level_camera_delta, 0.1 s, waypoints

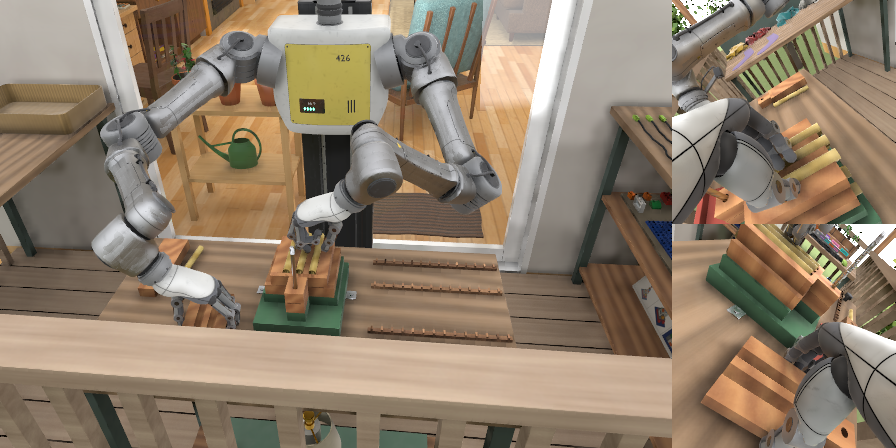R -273 729 719, 0 100 0, 100 0 0, 80, tips 11 2 134, 25 98 136, 6 99 135, -11 99 131. L -56 629 826, -5 99 12, 99 6 -12, 18, tips 16 -34 134, 26 -68 135, 7 -68 135, -11 -43 70. Base. Camera 1574, -1 57 82, 100 3 0

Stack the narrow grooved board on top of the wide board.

R513461508500500500486t503543495i499475498m500486499r500494500 L506490497499499500504t500503500i500498500m500498500r500500500 B500500500
